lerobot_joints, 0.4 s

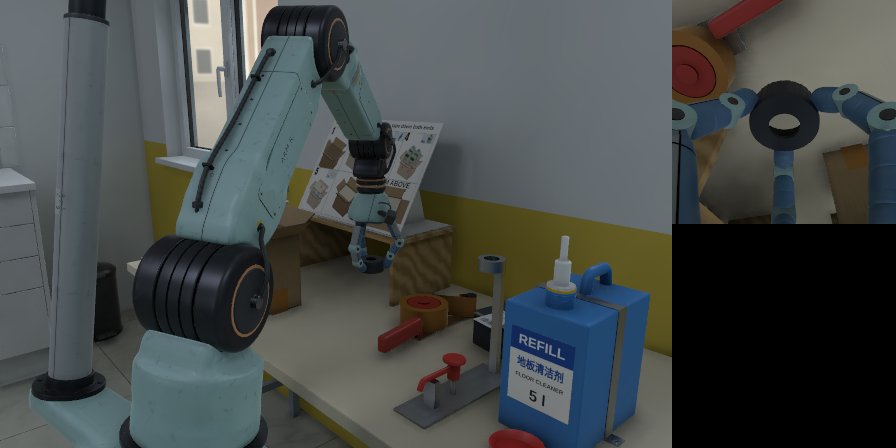R joints -18 26 89 -4 55 -101, 498 166 169, 1 0 -100, -52 85 0, 47, tips 0 -31 146, 28 16 146, -28 16 146. Torso joints 219. Base. Camera -386 -494 524, 74 63 -24, 65 -76 -1
{"j1.pos": -18.3, "j2.pos": 26.3, "j3.pos": 88.6, "j4.pos": -3.9, "j5.pos": 55.2, "j6.pos": -101.0, "grip.pos": 33, "thumb_x.pos": 0.0, "thumb_y.pos": -30.9, "thumb_z.pos": 145.6, "index_x.pos": 27.7, "index_y.pos": 15.6, "index_z.pos": 145.6, "middle_x.pos": -27.8, "middle_y.pos": 15.8, "middle_z.pos": 145.7, "t1.pos": 219.1, "forward.pos": 0.0, "left.pos": 0.0, "turn_left.pos": 0.0}

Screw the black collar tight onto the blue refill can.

{"j1.pos": -10.8, "j2.pos": 17.2, "j3.pos": 92.2, "j4.pos": -2.6, "j5.pos": 60.8, "j6.pos": -111.7, "grip.pos": 23, "thumb_x.pos": 0.0, "thumb_y.pos": -13.8, "thumb_z.pos": 139.5, "index_x.pos": 4.8, "index_y.pos": 3.5, "index_z.pos": 135.6, "middle_x.pos": -4.7, "middle_y.pos": 3.7, "middle_z.pos": 135.6, "t1.pos": 219.1, "forward.pos": 0.0, "left.pos": 0.0, "turn_left.pos": 0.0}
